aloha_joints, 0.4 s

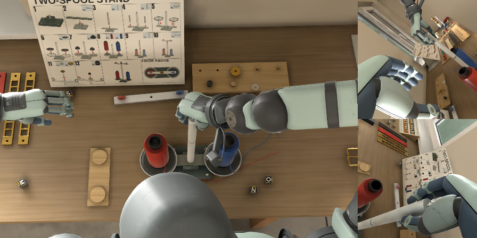R joints 131 27 66 134 41 7 -34, 373 1 1109, 0 1 -100, 62 79 0, 16, tips 11 24 105, 20 53 105, 5 52 105, -8 36 47. L joints 62 91 128 112 51 -52 -122, 383 283 1136, 9 -41 -91, -18 89 -42, 45, tips 13 -11 105, 18 -68 106, 3 -68 106, -10 -69 102. Torso joints 825. Base. Camera 77 30 1935, 35 0 -94, -3 -100 -1
[1.089, 1.593, 2.233, 1.946, 0.886, -0.899, -2.134, 0.56, 0.013, -0.011, 0.105, 0.018, -0.068, 0.106, 0.003, -0.068, 0.106, -0.010, -0.069, 0.102, 2.292, 0.479, 1.155, 2.337, 0.709, 0.121, -0.588, 0.19, 0.011, 0.024, 0.105, 0.020, 0.053, 0.105, 0.005, 0.052, 0.105, -0.008, 0.036, 0.047, 0.825, 0.000, 0.000, 0.000]

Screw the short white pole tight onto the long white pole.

[1.089, 1.592, 2.233, 1.944, 0.888, -0.900, -2.136, 0.56, 0.013, -0.010, 0.105, 0.018, -0.068, 0.106, 0.003, -0.068, 0.106, -0.010, -0.069, 0.102, 2.189, 0.560, 1.119, 2.137, 0.523, -0.300, -1.329, 0.33, 0.013, 0.018, 0.105, 0.020, 0.060, 0.105, 0.005, 0.060, 0.105, -0.008, 0.034, 0.051, 0.825, 0.000, 0.000, 0.000]
